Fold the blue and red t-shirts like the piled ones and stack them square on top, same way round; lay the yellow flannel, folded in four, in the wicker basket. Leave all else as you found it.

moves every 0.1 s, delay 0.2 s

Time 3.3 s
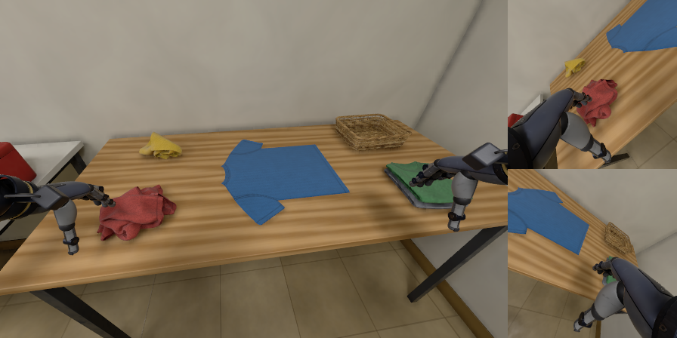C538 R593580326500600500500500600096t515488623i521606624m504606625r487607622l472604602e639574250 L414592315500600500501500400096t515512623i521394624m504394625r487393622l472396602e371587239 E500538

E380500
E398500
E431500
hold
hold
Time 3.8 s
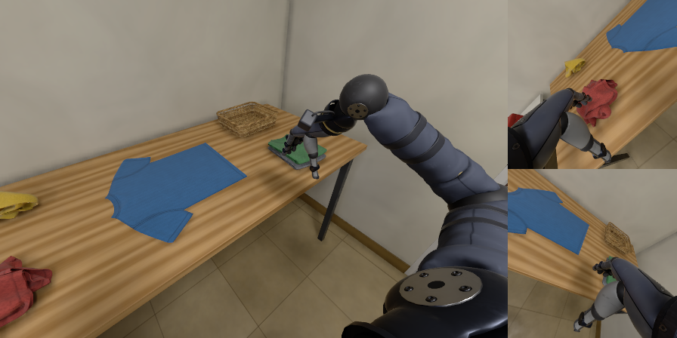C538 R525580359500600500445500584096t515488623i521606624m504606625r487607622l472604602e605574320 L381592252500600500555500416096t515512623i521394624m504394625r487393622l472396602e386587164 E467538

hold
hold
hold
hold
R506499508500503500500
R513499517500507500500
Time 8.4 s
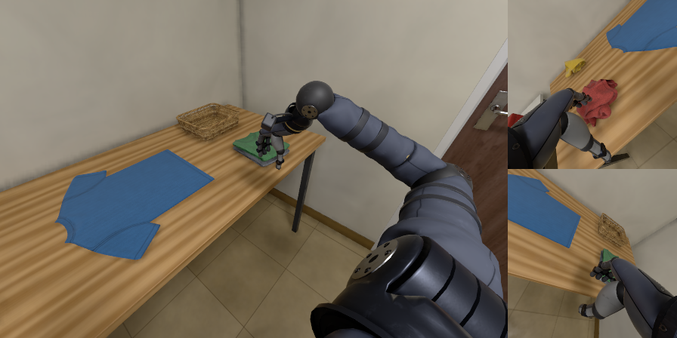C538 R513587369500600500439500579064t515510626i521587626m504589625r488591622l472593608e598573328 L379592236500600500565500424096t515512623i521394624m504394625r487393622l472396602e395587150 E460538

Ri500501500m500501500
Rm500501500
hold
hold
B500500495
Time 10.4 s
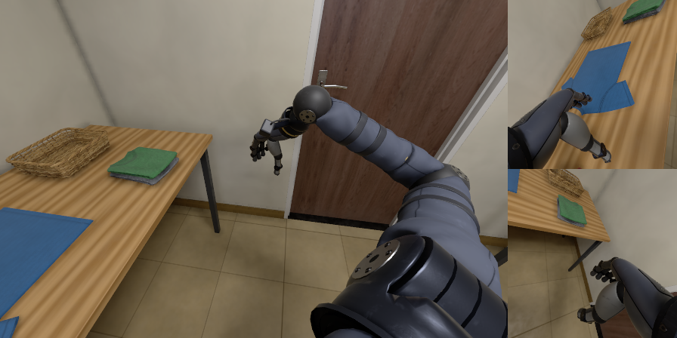C538 R511587366500600500435500576070t515504624i521589626m504589625r488590622l473590609e594574331 L379592236500600500565500424096t515512623i521394624m504394625r487393622l472396602e397586146 E460538

B500500432
B500500438
B500500446
B500500454
R499499500 L500500499 B500500463
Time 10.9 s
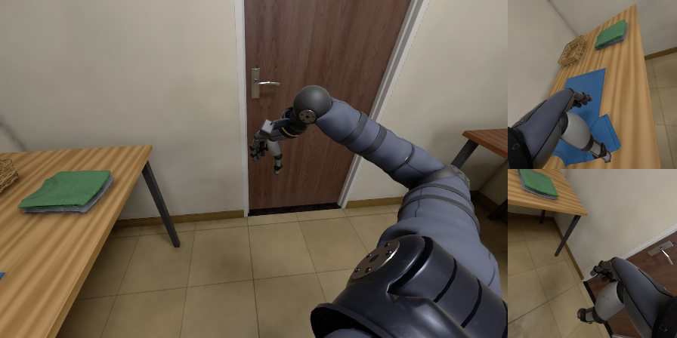C538 R511587366500600500435500576070t515504624i521589626m504589625r488590622l473590609e595574330 L379592236500600500565500424096t515512623i521394624m504394625r487393622l472396602e396586147 E460538

B500500473
L499500499 B500500483
R498500499 L499500498 B501500493
B508500499
R499500500 B522500501
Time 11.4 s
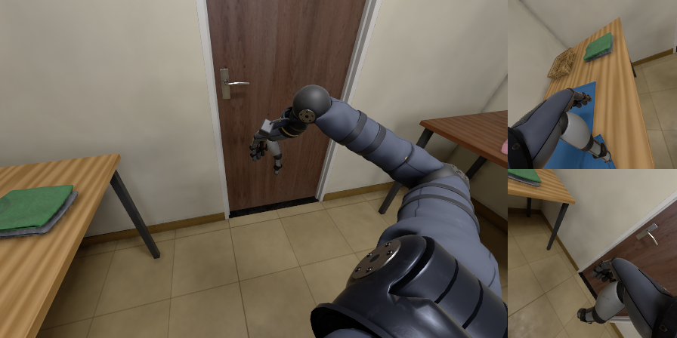C538 R511587366500600500435500576070t515504624i521589626m504589625r488590622l473590609e597573329 L379592236500600500565500424096t515512623i521394624m504394625r487393622l472396602e395587149 E460538

B538500501
B549500501
B555500500
B555500500
B550500500
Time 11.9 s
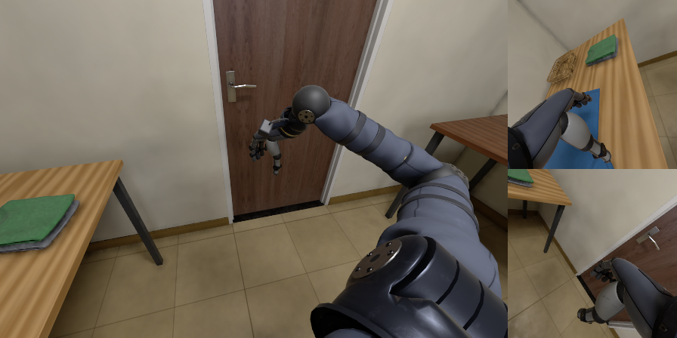C538 R510587365500600500435500576070t515504624i521589626m504589625r488590622l473590609e599573326 L379592236500600500565500424096t515512623i521394624m504394625r487393622l472396602e397587147 E460538

B540500500
B526500500
B511500501
B502500505
B500500514
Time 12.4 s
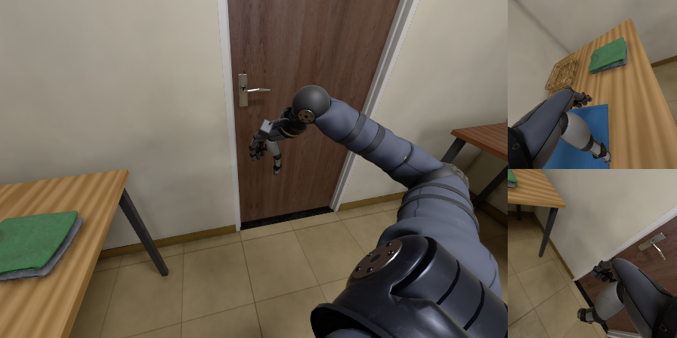C538 R511588365500600500435501576070t515504624i521589626m504589625r488590622l473590609e598573327 L380592236501600500565499424096t515512623i521394624m504394625r487393622l472396602e396587148 E460538

B501500525
B503500534
R498501500 L499501500 B504500542
R499500499 B504500551
B505500559
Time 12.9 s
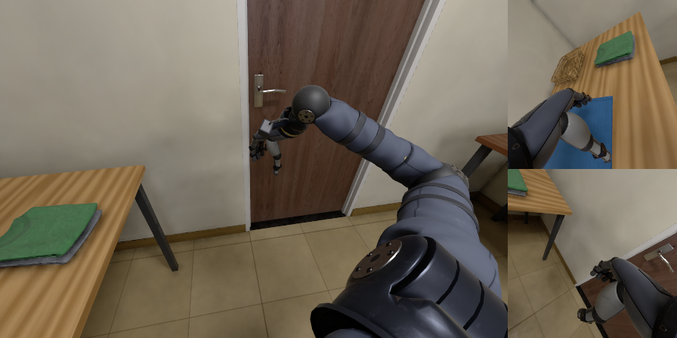C538 R510587365500600500435500576070t515504624i521589626m504589625r488590622l473590609e599573327 L379592236500600500565500424096t515512623i521394624m504394625r487393622l472396602e394587151 E460538

R499499500 L500500499 B505500565
B506500570
B506500575
L500500499 B507500578
B507501581
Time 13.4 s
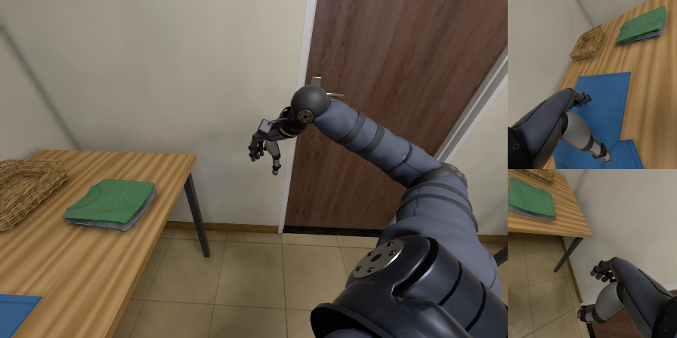C538 R510587366500600500435500576070t515504624i521589626m504589625r488590622l473590609e600573326 L379592236500600500565500424096t515512623i521394624m504394625r487393622l472396602e394588152 E460538

B507501582
B507501583
B507501581
B507500579
B507500575
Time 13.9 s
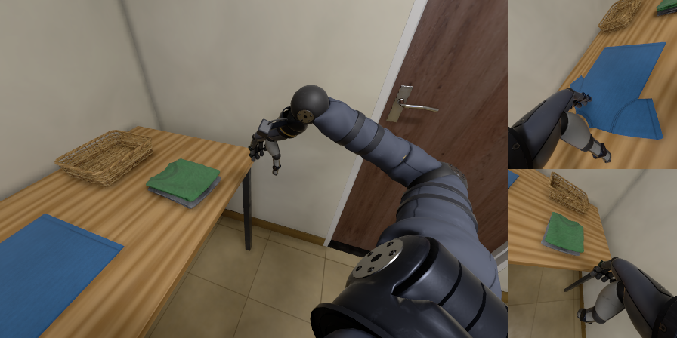C538 R510587365500600500435500576070t515504624i521589626m504589625r488590622l473590609e600573326 L379592235500600500565500424096t515512623i521394624m504394625r487393622l472396602e394588153 E460538

B506500571
B505500566
B505500559
B505500551
B504500543
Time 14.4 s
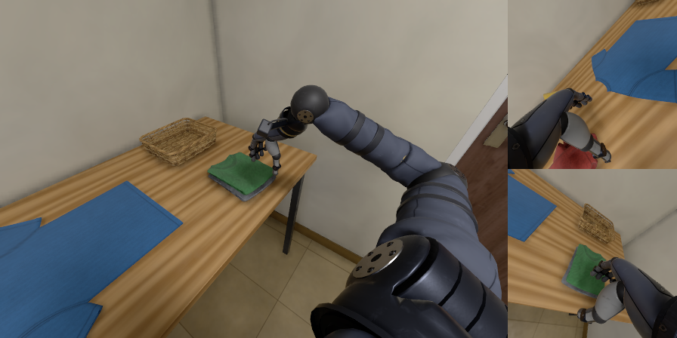C538 R510587365500600500435500576070t515504624i521589626m504589625r488590622l473590609e599573327 L379592235500600500565500424096t515512623i521394624m504394625r487393622l472396602e394588152 E460538

R501500500 L500500501 B503500535
B502500526
B501500516
R502500500 L501499501
hold
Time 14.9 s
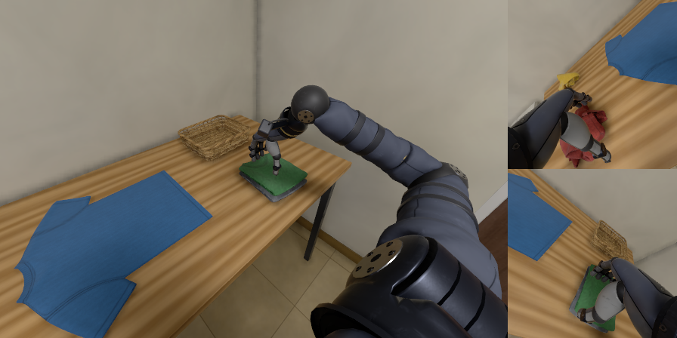C538 R510587365500600500435500576070t515504624i521589626m504589625r488590622l473590609e598573329 L379592236500600500565500424096t515512623i521394624m504394625r487393622l472396602e395588150 E460538

hold
L500500500
hold
hold
hold
E508503
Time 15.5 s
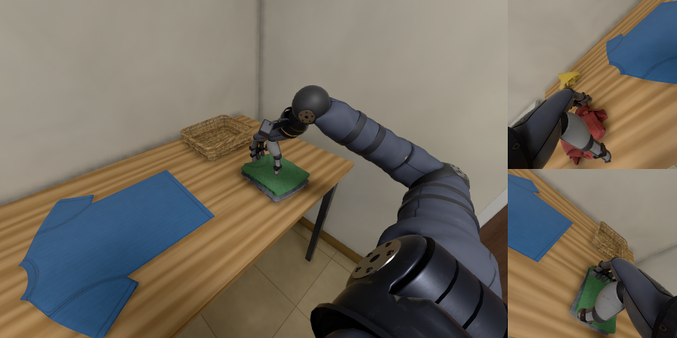C538 R511587365500600500435500576070t515504624i521589626m504589625r488590622l473590609e597573329 L379592236500600500565500424096t515512623i521394624m504394625r487393622l472396602e395587150 E460538

E532510
E565519
E596528
E614534
E615535
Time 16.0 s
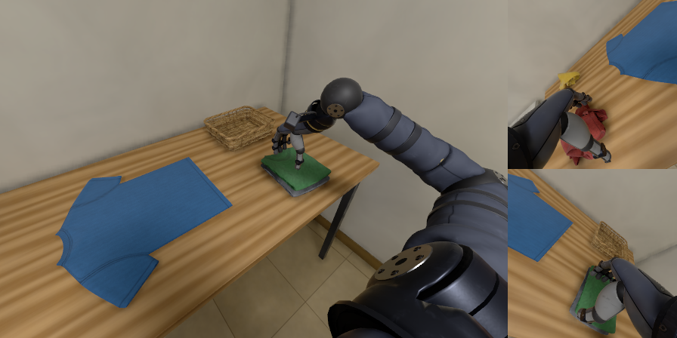C541 R532586363500600500448500586070t515504624i521589626m504589625r488590622l473590609e612572313 L382591256500600500552500415096t515512623i521394624m504394625r487393622l472396602e384586168 E469541

E597529
E564519
hold
hold
hold
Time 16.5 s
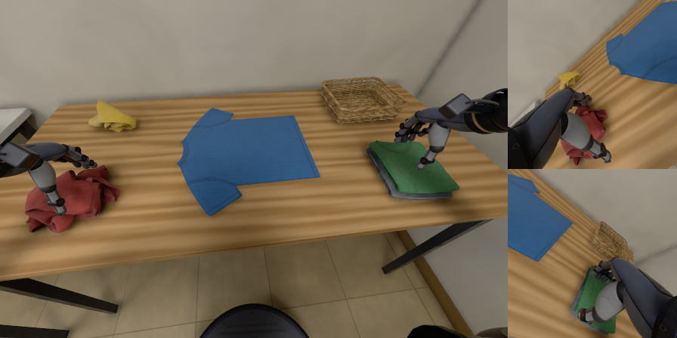C550 R595583333500600500497500600070t515504624i521589626m504589625r488590622l473590609e640569250 L412588314500600500504500400096t515512623i521394624m504394625r487393622l472396602e370583236 E498549

hold
hold
hold
R493503503t500502500i500499500m500498500r500498500l499500500 L509502500500501500500t500498501i500502501m500502500r500503500l500502501
R485506507500499500500t500506500i500498500r500495500l500497500 L520504500500502500500t500495501r500506500l500504502
R478509510500498500500t501520499i500491500m500495500l500497500 L530505501500502500500t500482504i500509503m500505501
